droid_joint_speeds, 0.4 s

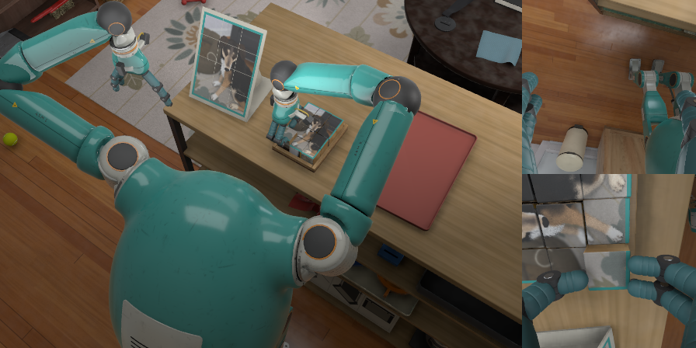R joints 135 39 -102 100 -71 68 93, 452 14 65, 1 -1 -100, -98 18 -1, 33, tips 0 -27 130, 12 24 131, -12 24 131. L joints 122 117 -63 131 -55 104 -42, 306 346 244, 0 0 -100, 0 -100 0, 126, tips 0 75 145, 12 -74 147, -12 -74 147. Torso joints 387. Base. Camera -295 -320 1191, 45 26 -85, 43 -90 -5

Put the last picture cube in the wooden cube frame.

[-0.06, -0.02, -0.01, -0.01, -0.05, -0.03, 0.02, 0.85, 0.000, 0.000, 0.000, 0.000, 0.000, 0.000, 0.000, 0.000, 0.000, -0.01, 0.00, -0.01, 0.00, -0.01, -0.01, 0.00, 0.00, 0.000, 0.000, 0.000, 0.000, 0.000, 0.000, 0.000, 0.000, 0.000, 0.002, 0.000, 0.000, 0.000]
